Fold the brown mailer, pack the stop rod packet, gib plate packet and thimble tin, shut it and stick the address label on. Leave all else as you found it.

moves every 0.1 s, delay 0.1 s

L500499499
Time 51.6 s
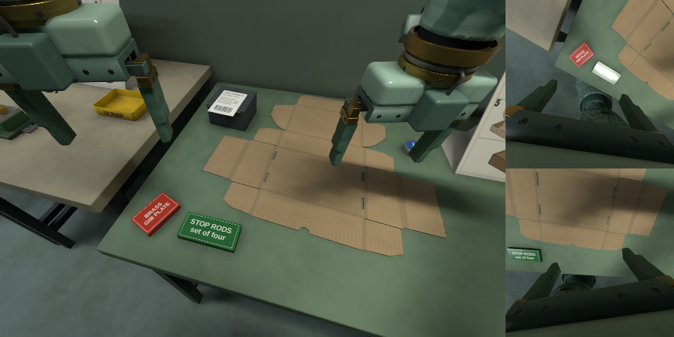C550 R548556304500600501600500505110e615517285 L461544300501600499600499505110e395498272

R500498499 L500498499
R500494499e500493497 L500494499e501492496
R500488498e500486495 L500489498e502484493
R500483498501500500500e499481493 L500483497501500500500e502479492
R500480498e499477492 L500480498e503476491
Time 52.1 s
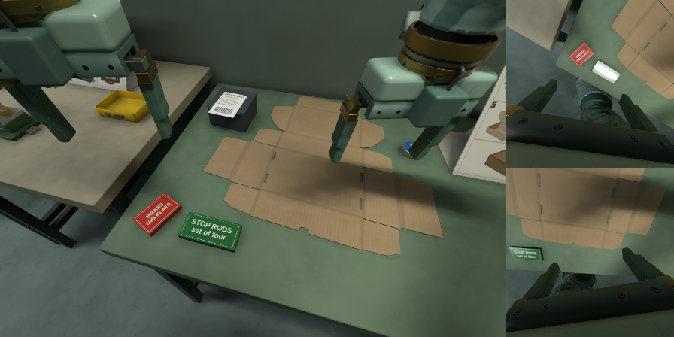C550 R548556306500600501600500505110e615516285 L461544301501600500600499505110e395496271

R500477499e498474492 L500476499e504474491
R500473499e498472492 L500472500e504472490
R500473499e498472492 L500474499e504473491
R500477499e498476493 L500478499e503476493
R500478500e498476493 L500478500e503477493
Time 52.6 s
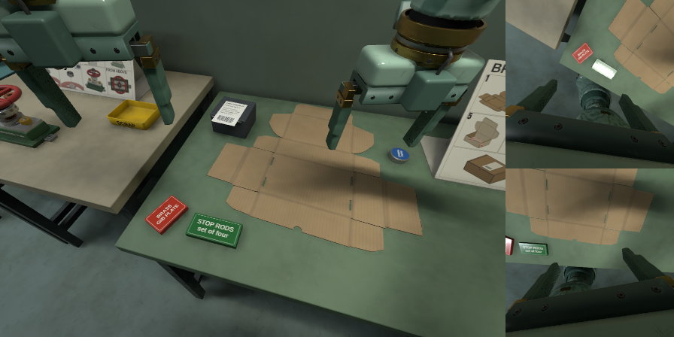C550 R547554312500600501600500505110e614514287 L460543307501600500600499505110e397494273

R500481500e499478494 L500480500e503479494
R500482499e499480494 L500482499e502481495
R500480499e498479494 L500480499e502480495
R500479500e498478494 L500479500e503479495
R500480500e498479495 L500480500e503479495
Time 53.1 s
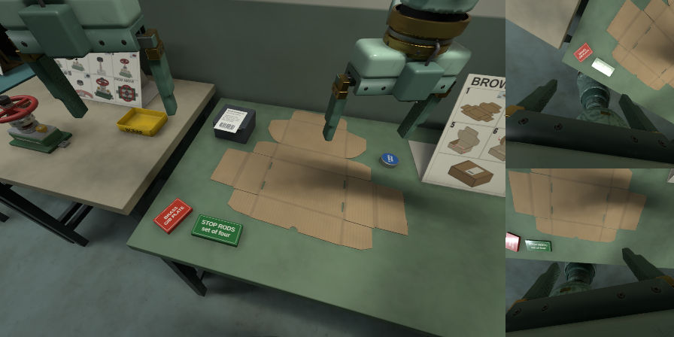C550 R547554316500600501600500505110e613512288 L460542311501600500600499505110e399493274

R500481500e498479495 L500481500e502480495
R500481500e499479495 L500481499e502480496
R500480499e498478495 L500480499e502479496
R500479499e498477495 L500478500e503477495
R500480500e498478495 L500480500e503478496
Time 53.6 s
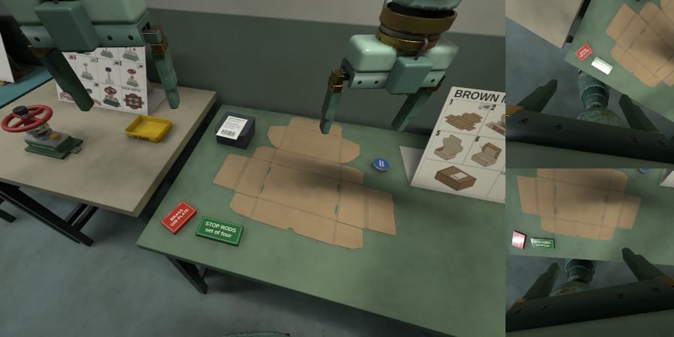C550 R547555320500600501600500505110e611512290 L460543316501600500600499505110e400493276

R500480500e498478495 L500480500e502479496
R500480500e498478496 L500480500e502480497
R500479500e498477496 L500479500e502478496
R500479500e498477496 L500479499e502478496
R500479500e498477496 L500479499e502478496
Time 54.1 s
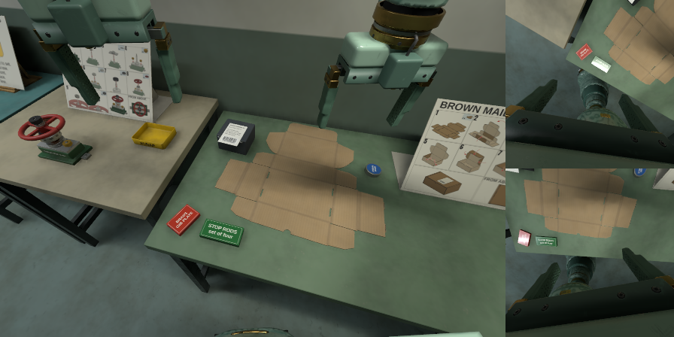C550 R547555325500600501600500505110e610511291 L460543320501600500600499505110e401492278

R500479500e498477496 L499479500e503478497
R500480500e498477496 L500480501e503479497
R500482500e499479497 L500482500e502481498
R500486500e499482498 L500487500e501483499
R500491500e499487499 L500491500500500500500e501487500
